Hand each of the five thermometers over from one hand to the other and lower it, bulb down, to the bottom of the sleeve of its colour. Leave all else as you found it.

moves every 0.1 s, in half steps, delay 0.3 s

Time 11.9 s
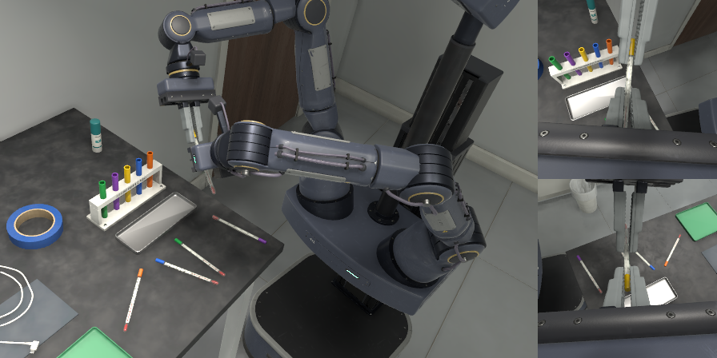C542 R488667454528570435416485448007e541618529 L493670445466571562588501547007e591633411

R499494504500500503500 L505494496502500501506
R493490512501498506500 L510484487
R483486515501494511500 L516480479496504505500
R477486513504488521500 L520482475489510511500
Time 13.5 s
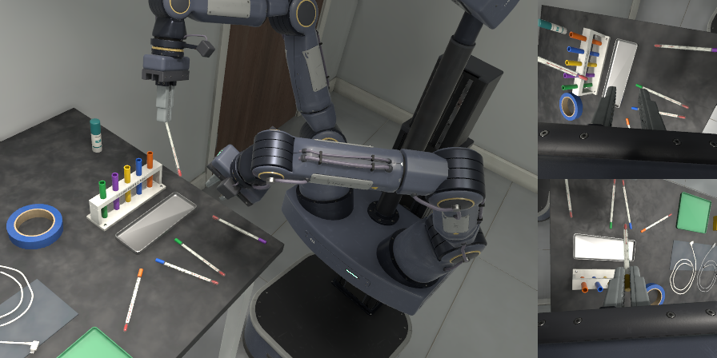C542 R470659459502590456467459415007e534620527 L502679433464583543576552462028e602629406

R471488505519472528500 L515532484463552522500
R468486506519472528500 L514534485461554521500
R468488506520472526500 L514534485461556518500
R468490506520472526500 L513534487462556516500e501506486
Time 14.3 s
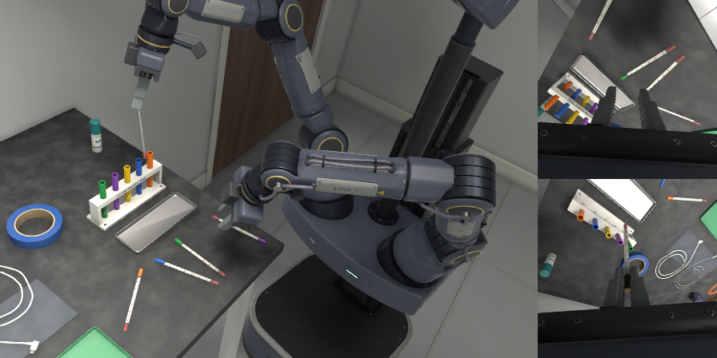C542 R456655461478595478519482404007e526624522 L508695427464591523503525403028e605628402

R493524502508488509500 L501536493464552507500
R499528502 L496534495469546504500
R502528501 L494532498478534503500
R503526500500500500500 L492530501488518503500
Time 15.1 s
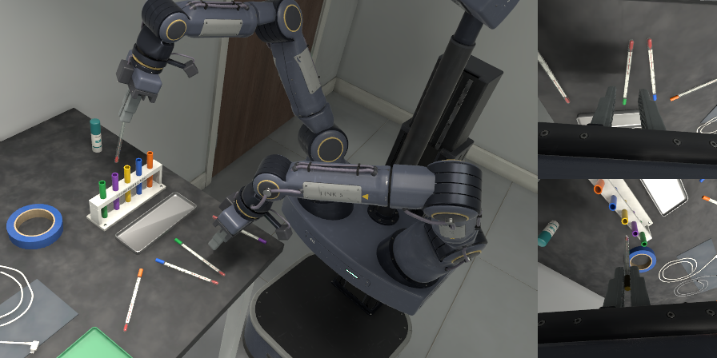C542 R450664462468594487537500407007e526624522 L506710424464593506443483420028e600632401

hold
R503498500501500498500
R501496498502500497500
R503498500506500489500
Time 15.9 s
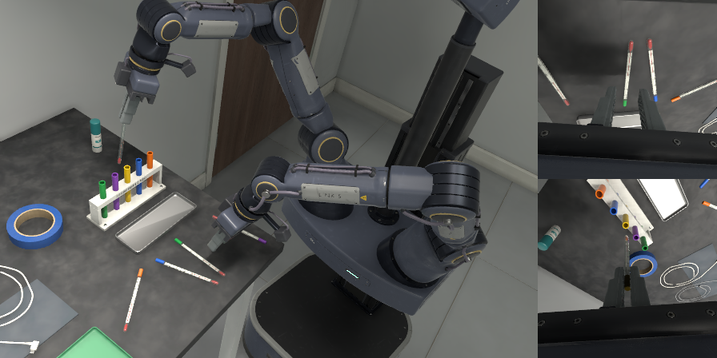C542 R450665462474596490537500407007e523625520 L506710424464593506442483420028e600632401

hold
R503498500
hold
hold
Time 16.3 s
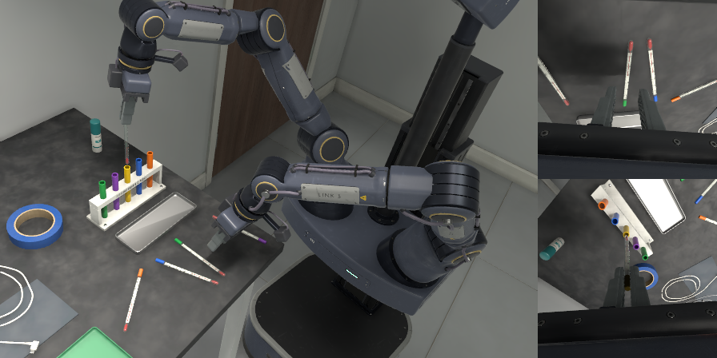C542 R450665462485599494537500407007e517629515 L506710424464593506442483420028e600632401

R502502501 L492510504500500500490
R500508500499500502500 L484520508
R500514500 L479526511
R503516500 L479528511
R504514501 L477530510
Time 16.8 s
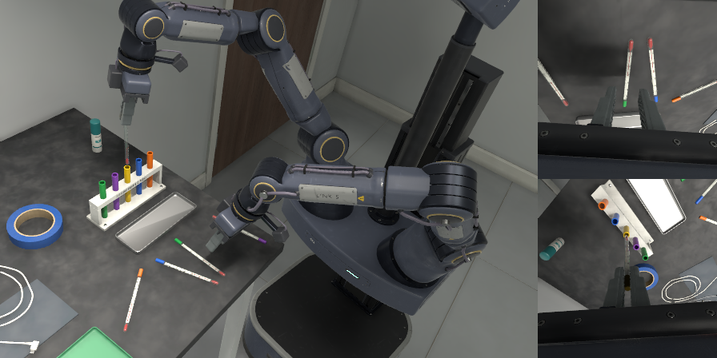C542 R450666462484599494537500407007e517629515 L505712425465593506442483420028e599633401

R504508501 L479530507
R502504501 L484534508
L488532506499500502500
R503498500 L492528504
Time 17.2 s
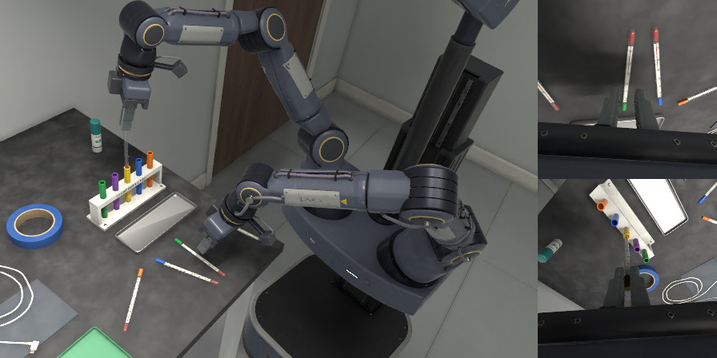C542 R450669462484599494537500407007e517629516 L499718427465593506442483420018e592637403

L496520502
L498510499
hold
hold
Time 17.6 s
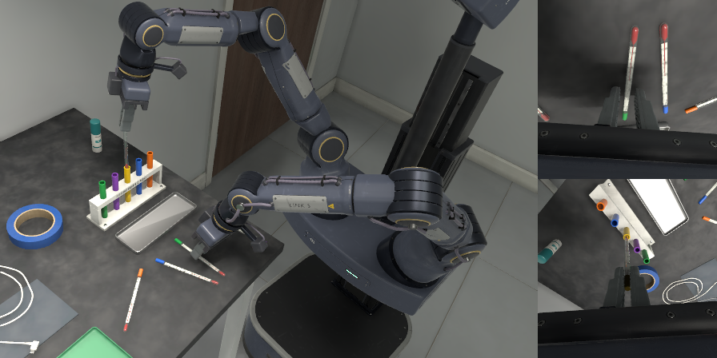C542 R450670462484599493537500407007e517629516 L497725428464593506442483420018e588640404

R503506500 L502500501500500500482
R503516500
R502532501e494506511
R502548501
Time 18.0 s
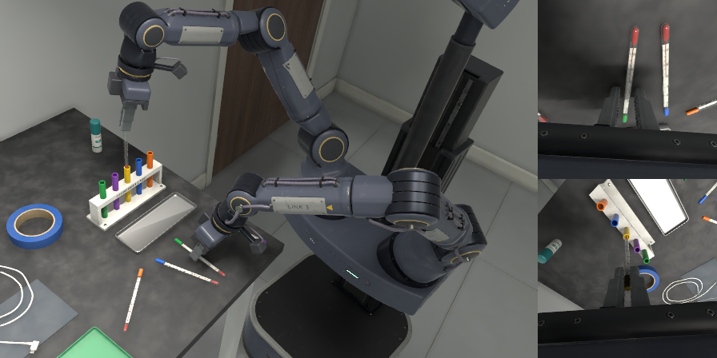C542 R450670462484599493537500407007e517629516 L496726428464593506442483420018e587641404

R503562500
R503564500
R503560500
R504552501
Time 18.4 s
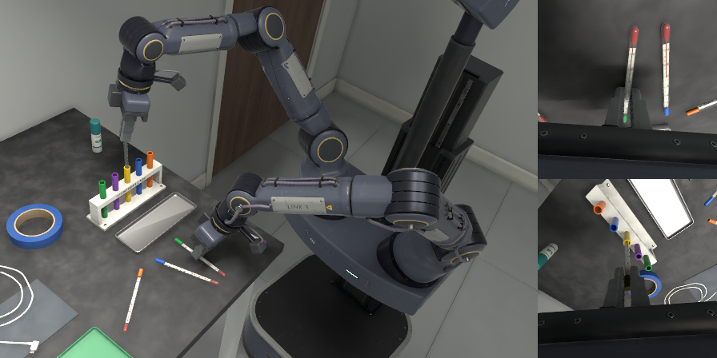C542 R450679462484599494537500407007e517630518 L496726428464593506442483420007e587641404

R504538501
R503526500
R502514501
R502508501
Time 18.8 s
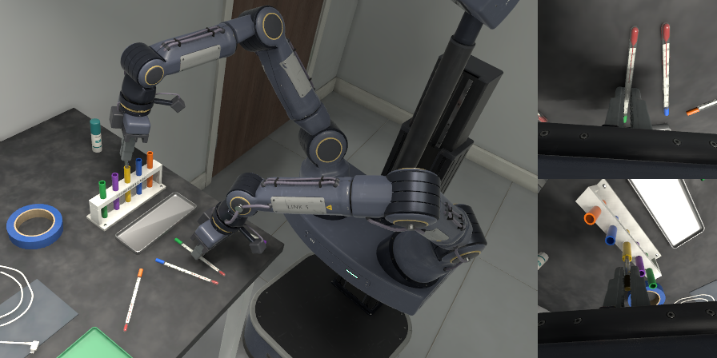C542 R450691462484598494537500407007e516630520 L496726428464593506442483420007e587641404

hold
hold
R502504501500500500511 L501482498
L501466498502500501500
L500452500503500502500
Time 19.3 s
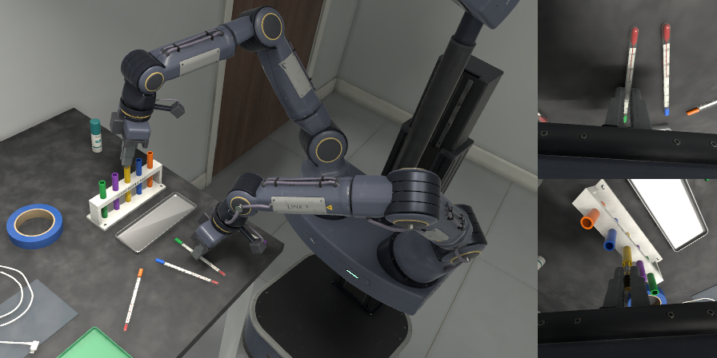C542 R450694462484598493537500407007e516630520 L496726428464593506442483420007e587641404

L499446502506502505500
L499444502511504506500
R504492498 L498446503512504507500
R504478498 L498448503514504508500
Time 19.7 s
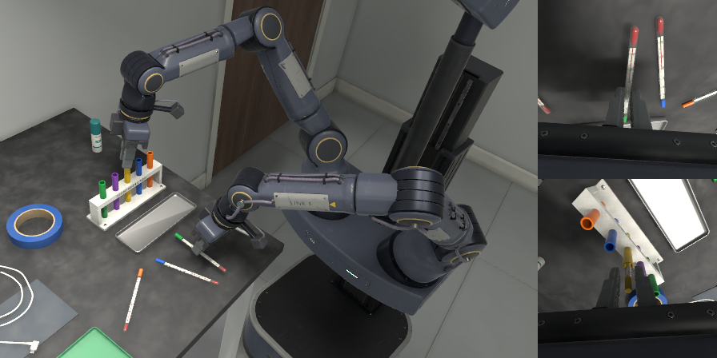C542 R450695463484599493537500407018e516631521 L496720428464593507442483420007e589639404

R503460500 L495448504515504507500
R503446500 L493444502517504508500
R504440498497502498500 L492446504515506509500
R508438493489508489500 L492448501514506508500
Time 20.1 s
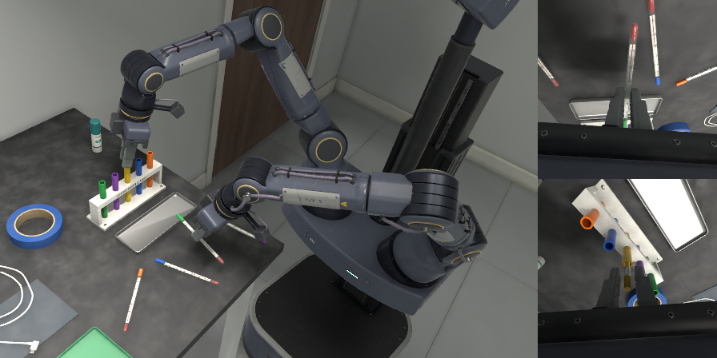C542 R450693462484598493537500407018e516630520 L495709428460590515441487421007e593638400

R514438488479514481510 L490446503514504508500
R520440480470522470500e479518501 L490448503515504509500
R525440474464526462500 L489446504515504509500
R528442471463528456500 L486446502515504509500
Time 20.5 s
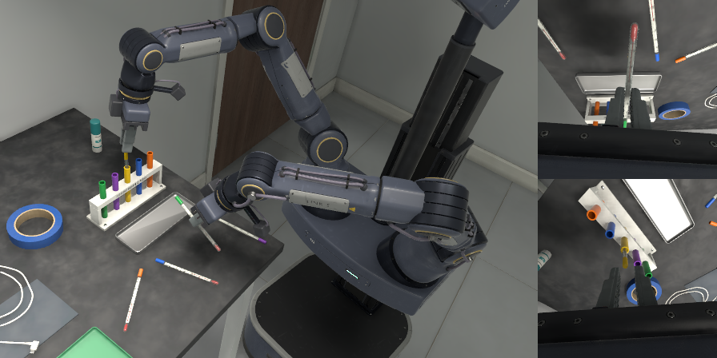C542 R451681462487599490535495406018e517630519 L493698429455585527438492422007e596638397

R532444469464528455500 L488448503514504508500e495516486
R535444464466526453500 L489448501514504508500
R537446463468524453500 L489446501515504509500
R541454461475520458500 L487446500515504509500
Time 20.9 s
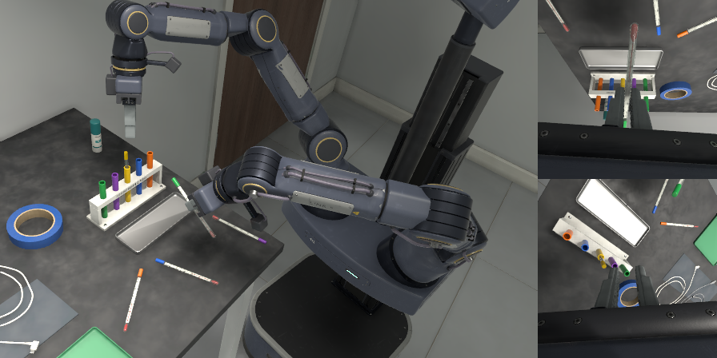C542 R455669457509594467512466407027e512633519 L490686429451579537436497423007e596640394

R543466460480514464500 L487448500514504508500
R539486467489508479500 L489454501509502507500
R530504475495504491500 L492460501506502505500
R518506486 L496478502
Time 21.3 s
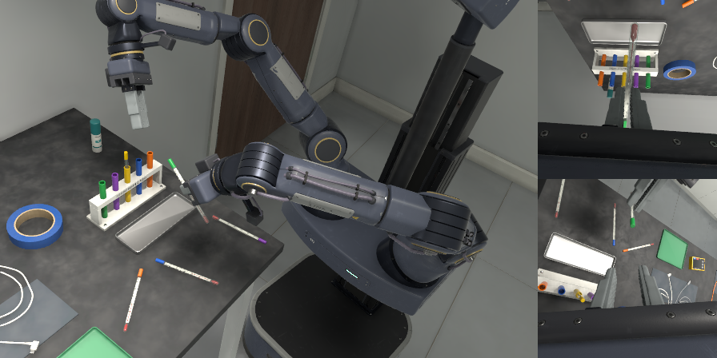C542 R462658449530577444481447417028e509636520 L487675430447571547434501425007e595642392

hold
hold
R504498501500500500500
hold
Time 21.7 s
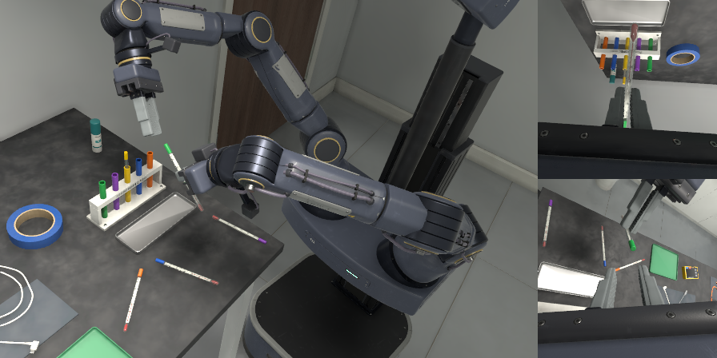C542 R468657443536570439472445421028e511635521 L485668430446567551433503426007e593643393

R504498498
R510496490505500506500
R519496482510500513492
R527500478514498518500
R530508478515498519500
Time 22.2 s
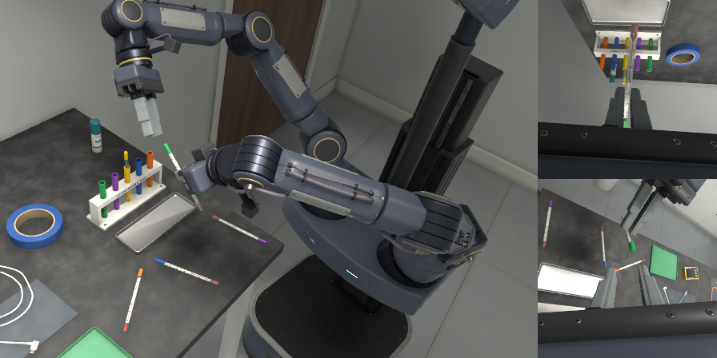C542 R469657443536570439472445421028e511635522 L484668430446567551433503426007e593643393

R528514476510500513500 L503498500
R528518476
R525518481
R518512486
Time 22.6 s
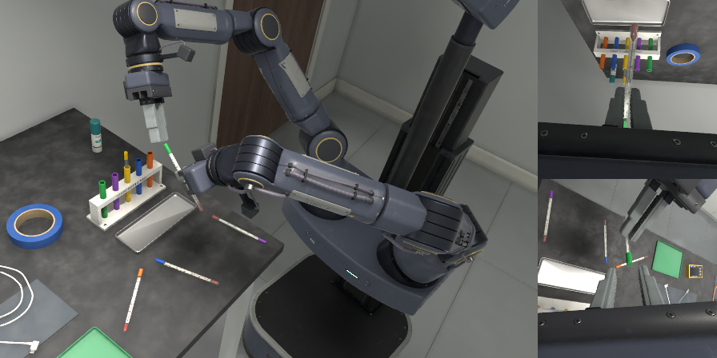C542 R474658438527580446480450416020e516630519 L484668430446567551433503426007e593643393

R512506494
hold
hold
R503498500500500500480
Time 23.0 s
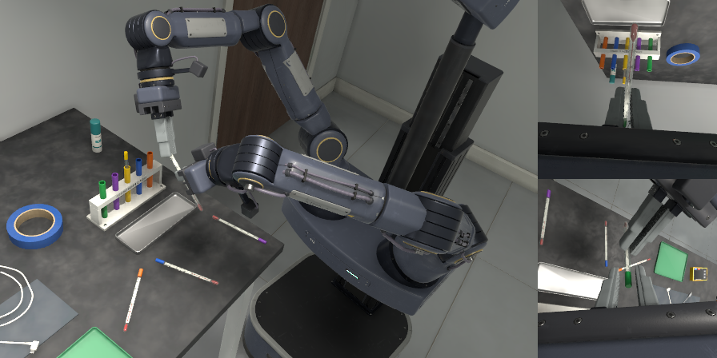C542 R478662435526581447480451415020e517629520 L484668430446567551433503426007e593643393

hold
hold
hold
hold
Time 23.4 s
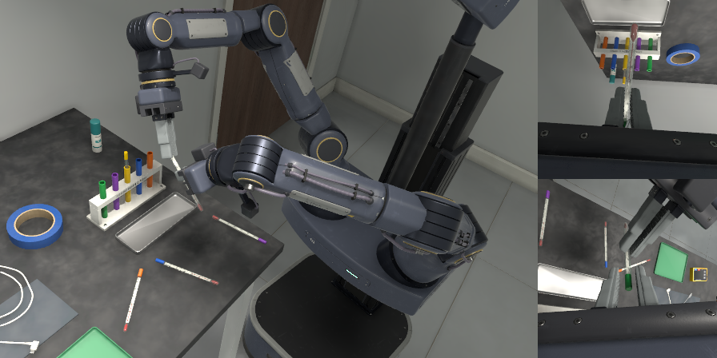C542 R478662434526581447480451415020e518629520 L484668430446567551433503426007e593643393

hold
hold
hold
L503498500500500500515
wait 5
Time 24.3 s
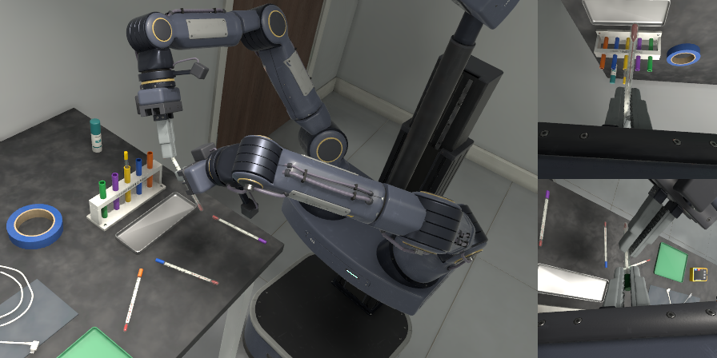C542 R478662434526581447480451415007e518629520 L484668430446567552433503426007e593644393

R495492504500498503500 L509494495499500502506
R481484511502496507500 L522484484
R463478519508492519500 L536492473497496498500
R442478523513486535500 L547520466495492491500
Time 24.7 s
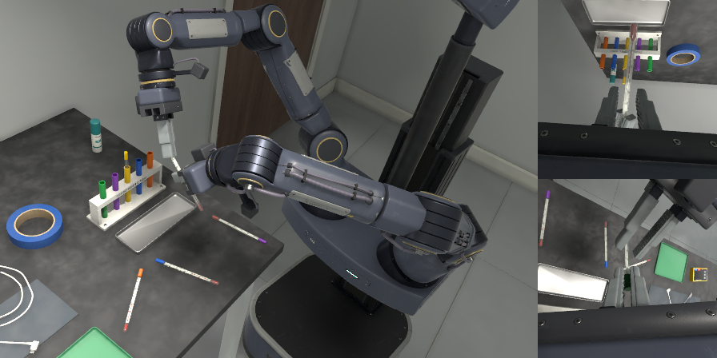C542 R478662435526581447480451415007e518629520 L484668430446567551433503426022e593643393

R430478525519478547500 L549550467487486485500
R425478525524474554500 L545570471480480480500
R425480525529472558500 L539578479477478477500
R422482526532470557500 L536584480476476476500
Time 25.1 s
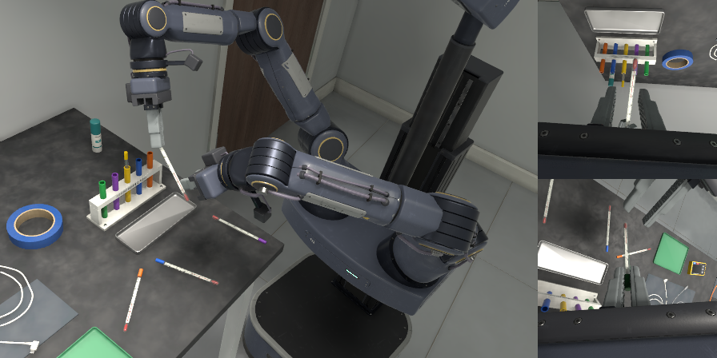C542 R470658438517586452492453412007e515630516 L491668425446569548435502424028e600640390

R422488526532470553500 L532582479474474478500
R426500524531474544500e488510476 L526580482475472480500
R441518520523482533500e491508495 L519580485475474483500
R466540511514490518500e498502516 L505580486478478486500
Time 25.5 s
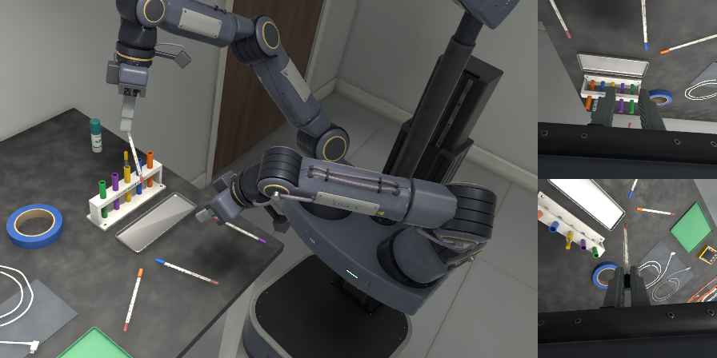C542 R453654443488595471526475407007e514631507 L499685419453584528448499414028e605634393

R485548506505496509500e500498523 L497572490483482489500
R499538502 L491548495491490495500
R503522502 L494530498
R504508501500500500500
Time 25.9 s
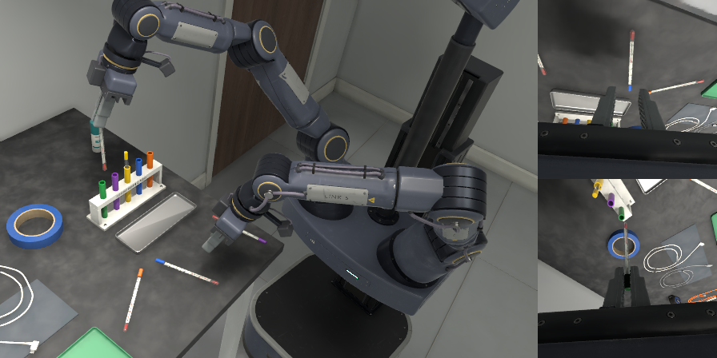C542 R440659447469594484543499410007e512632506 L502703416461592504465489407028e601632401

hold
hold
hold
R503502500 L493508502500500500490
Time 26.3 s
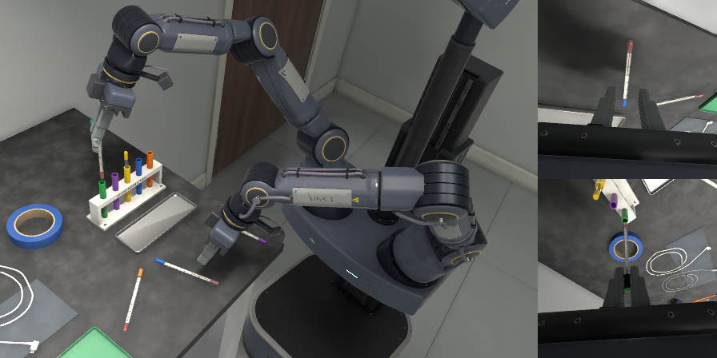C542 R439665447468593484543500410007e513632509 L501710415463593499469486406028e596634403

R503506500 L482520504
R502512501502500501500 L476526504
R502516501 L476528504
R503520500 L478530506
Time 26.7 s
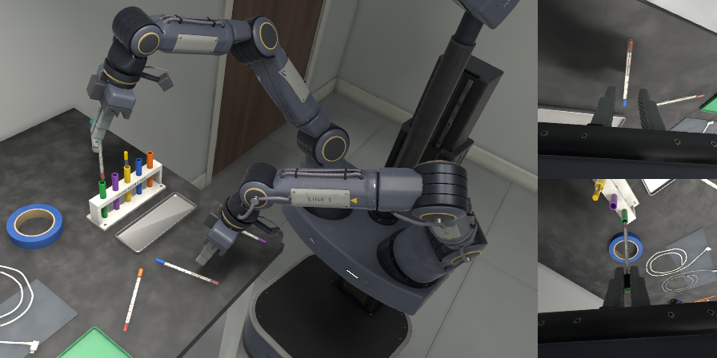C542 R440665447468593484543500410007e513632509 L499712415464593499469486406028e596634403

R504526501 L479532504
R503538500 L482532504e474526498
R503550500 L486532502e477526497
R504560501 L490528500e483520499
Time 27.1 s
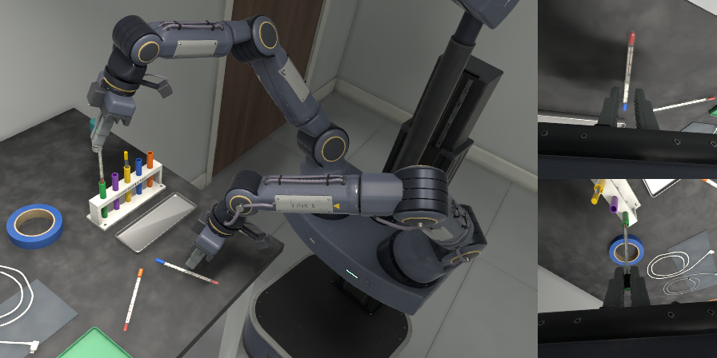C542 R439670447467593485543501410007e513632510 L494719416464593499469487406018e589639404

R504562501 L494520501e487514500
R504560501
R503554500 L503502500500498500482
R503540500 L503498500
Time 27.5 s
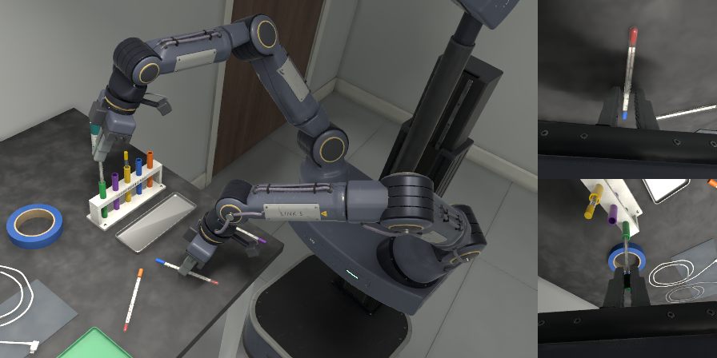C542 R439681447467593485543501410007e513632512 L491725416464593499469486406018e585643404

R502526501
R503514502
R503506500
hold
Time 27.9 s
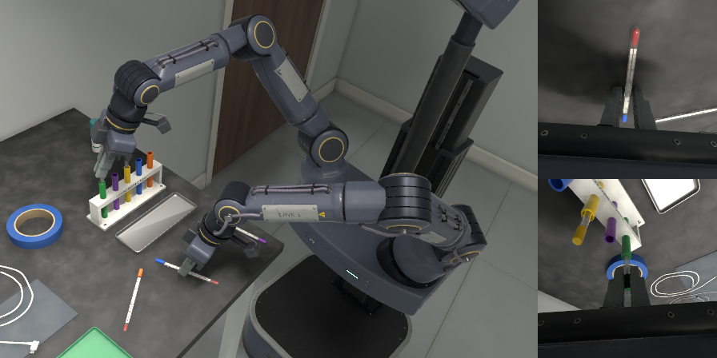C542 R439692447467593485543500410007e512633514 L490726416464593498469486406008e584644404

R503500500
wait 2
R503500500500500500511 L503482500
L503464500500502500500
L502450504503504502500
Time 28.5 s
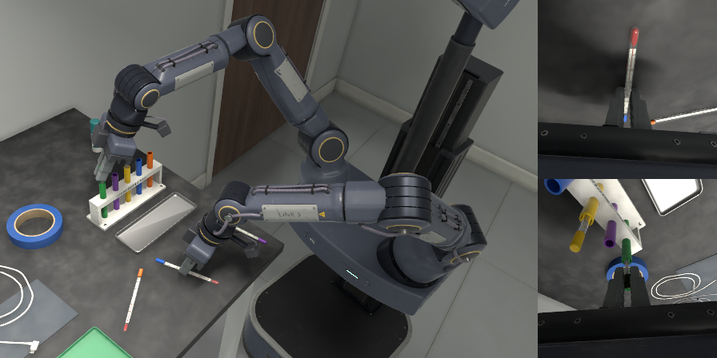C542 R439694447467593485543501410007e512633514 L490726416464593498469486406007e584644404

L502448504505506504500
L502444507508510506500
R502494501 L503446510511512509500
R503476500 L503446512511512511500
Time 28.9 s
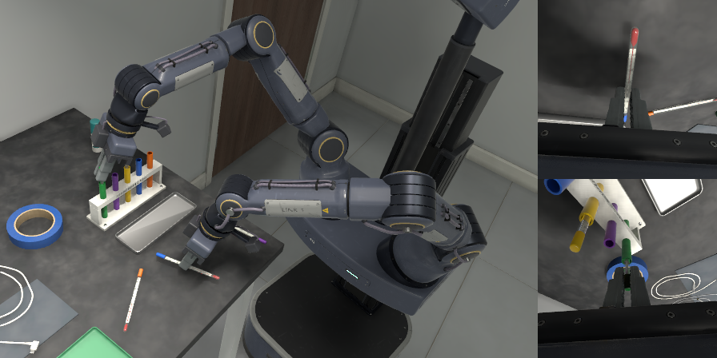C542 R439694447467593485543501410009e512633514 L490720417463593500468487406007e586642404

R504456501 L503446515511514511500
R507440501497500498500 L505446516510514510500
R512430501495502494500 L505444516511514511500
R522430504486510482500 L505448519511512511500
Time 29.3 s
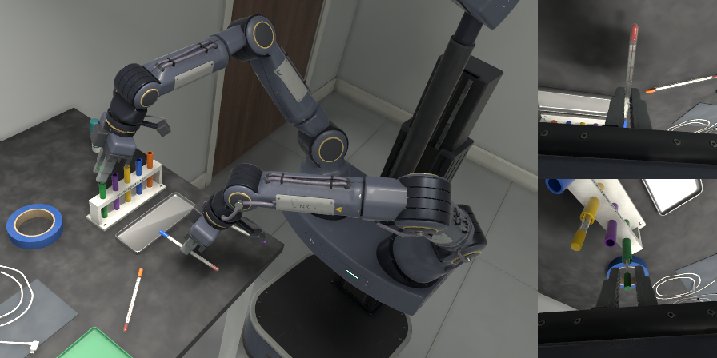C542 R439692447467593485543501410018e512633514 L490708419458590509461491408007e591640400

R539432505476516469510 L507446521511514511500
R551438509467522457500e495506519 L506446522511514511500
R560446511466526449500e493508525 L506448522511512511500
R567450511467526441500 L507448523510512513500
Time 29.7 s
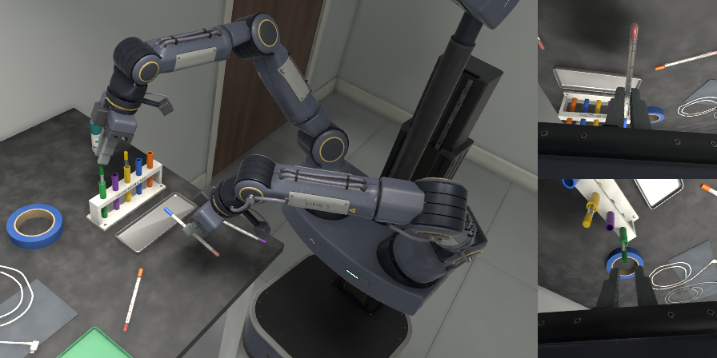C542 R442679448473594481540493409018e513632514 L491697422452586520453495412007e596638397

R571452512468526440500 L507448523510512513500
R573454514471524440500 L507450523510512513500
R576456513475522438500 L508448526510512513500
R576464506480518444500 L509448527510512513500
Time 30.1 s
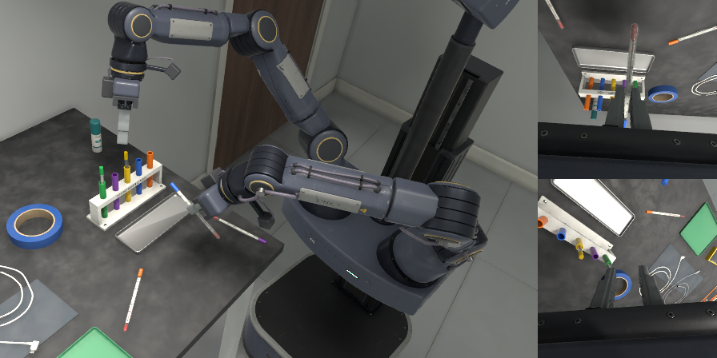C542 R454667450502592461515461409028e513632519 L492686427448579532445497417007e600637394

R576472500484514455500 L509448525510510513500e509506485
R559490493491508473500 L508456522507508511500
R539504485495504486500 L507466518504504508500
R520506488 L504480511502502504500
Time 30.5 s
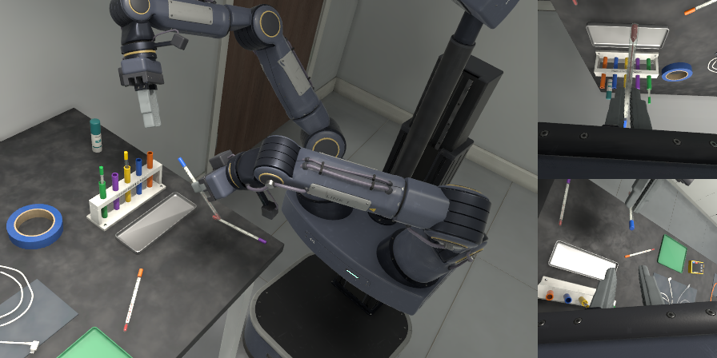C542 R469658452531576442480446418028e516631526 L493675433444571542438497422007e603637392

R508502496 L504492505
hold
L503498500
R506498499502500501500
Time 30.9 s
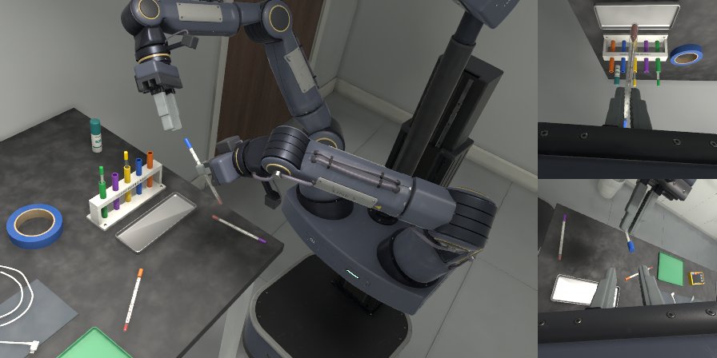C542 R477658450538568438470446422028e521629529 L494668436442566547435496424007e604637391

R512496491505500506500
R521496483510500513492
R528502476515500517500
R531508473514500518500
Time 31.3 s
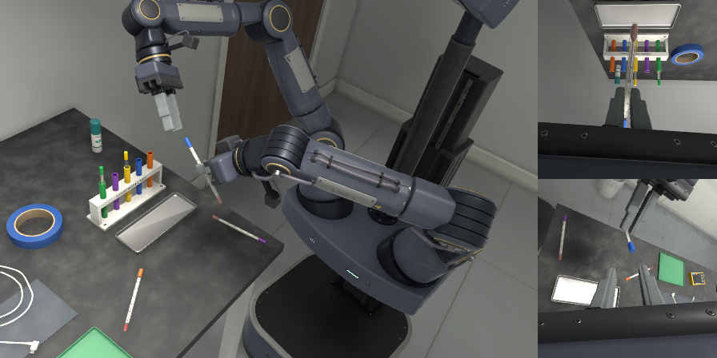C542 R478658450538569438470446421028e521628528 L494668437442566547435497424007e604637391

R530514475510500513500
R528518476
R523516480
R518512486
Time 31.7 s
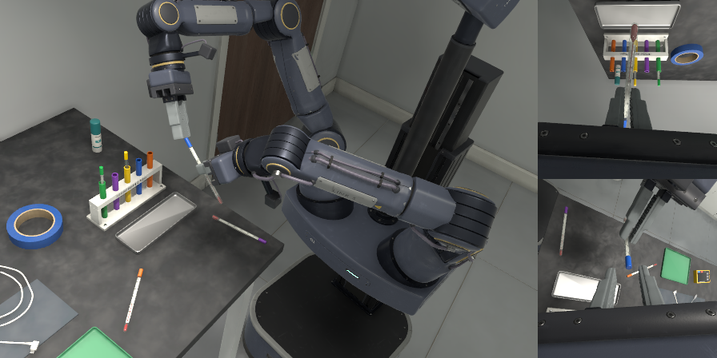C542 R483659445529578445476450416023e525625527 L494668436442566547435497424007e604637391

R512506494
hold
hold
R503498500500500500480
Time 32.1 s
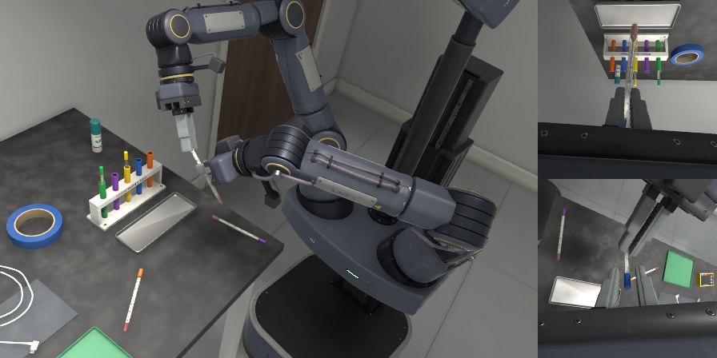C542 R487662441528580446477452416020e527624526 L494668436442566547435497424007e604637391

hold
hold
hold
hold
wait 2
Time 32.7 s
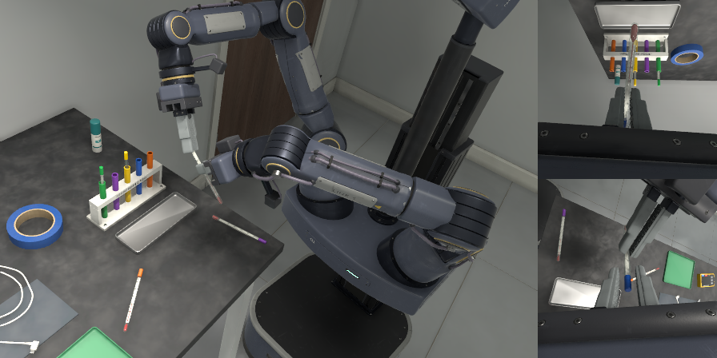C542 R487663441529579446476452416015e527624526 L494668436442566547435497424007e604637391

hold
L503498500500500500515
hold
hold
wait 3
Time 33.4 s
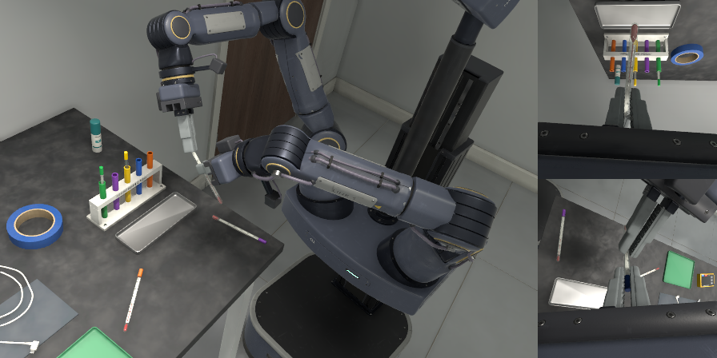C542 R487662441529579446476451416007e527624526 L494668436442566547435497424008e604637391

R495494506500500503500 L511494496500500500506
R482484519501498508500 L523484487
R467478533508494519500 L545492487497498498500
R453476544516488535500 L570518501493496492500
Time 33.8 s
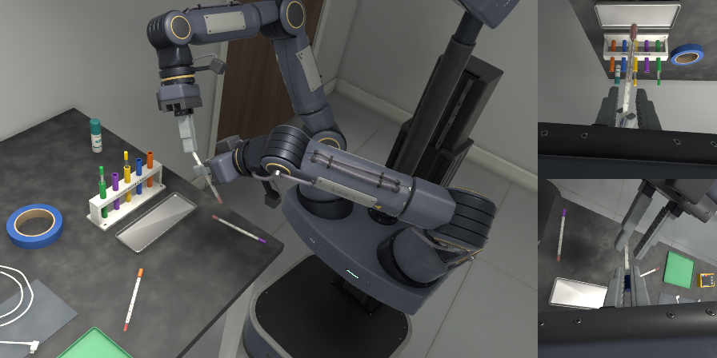C542 R487662441528579446477452416007e527624526 L494668436442566547435497424027e604637391

R444478553523482546500e495504494 L582546518488492486500
R440478557528478552500e499502494 L579566528483488479500
R436480559533476556500 L574576535478484476500
R435480558536474555500 L570578534476484476500
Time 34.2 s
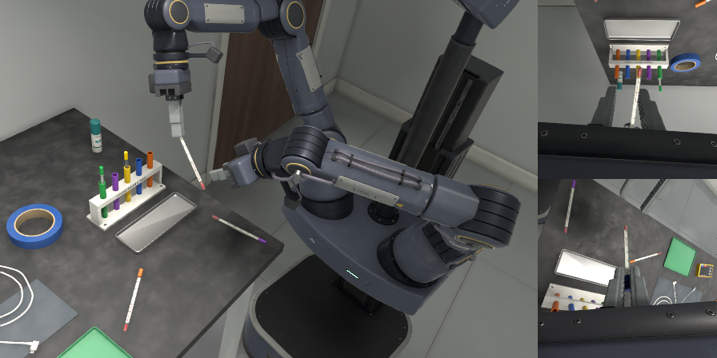C542 R479658449516587454491455411007e527623526 L504670435443570543437497422028e612633390

R436488559536476551500 L566580536476484476500
R436498559534478544500 L564584535476482476500
R450516548525484532500 L551582529478482480500
R472540529514492518500 L531584522479486484500
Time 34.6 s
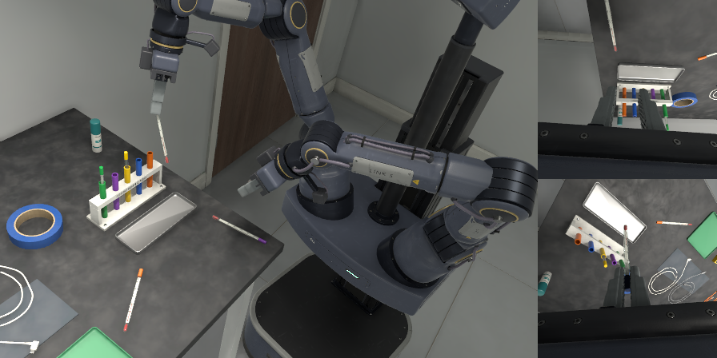C542 R464654461486596476521479405007e528623525 L520686443453584525445494416028e619625398

R490548513507498508500 L512574514484490488500
R499540504 L498552506492494494500
R503522500 L494530501497498498500
hold
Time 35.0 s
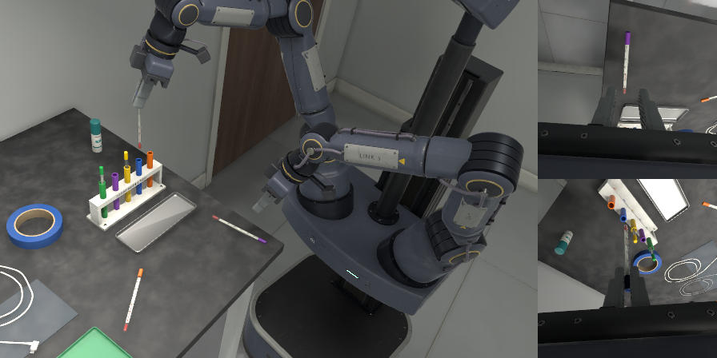C542 R455660470468594489533499405007e531622526 L528705449463593506454487412028e615621409

L502500501500500500500
hold
R503498500
R503502500 L498504503500500500490
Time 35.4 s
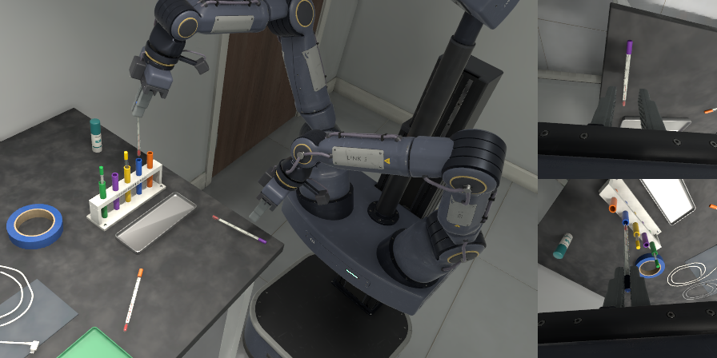C542 R455665470468594489532500405007e532621526 L527710449465594503456486411028e609623411

R503506500499500502500 L488514506
R503510500 L481522508
R503516500 L478526508
R503520500 L479530507
R503522500 L479532507
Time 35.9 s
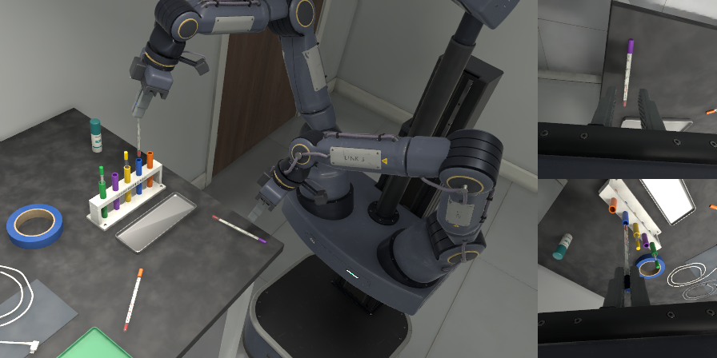C542 R455666470468594489532500405007e533621527 L526712450466594503456486411028e607623412

R506532499 L481534505
R503544500 L484534505
R503556500 L489530504
R502564501 L494524501
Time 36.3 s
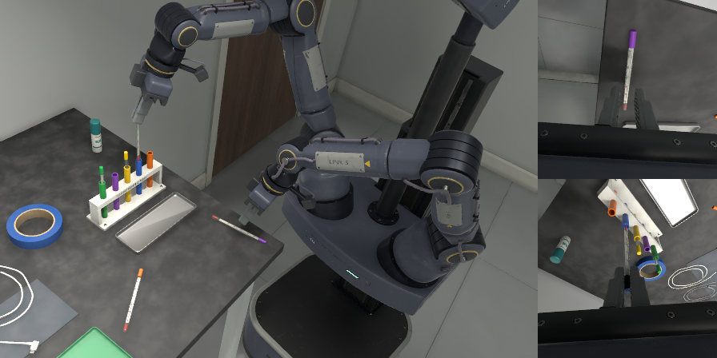C542 R455670470468594489532500405007e533621527 L521718451466594503456486411018e600626414

R503560500 L497514500
R504556501e488508506
R504548501 L502500501500500500482
R503534500
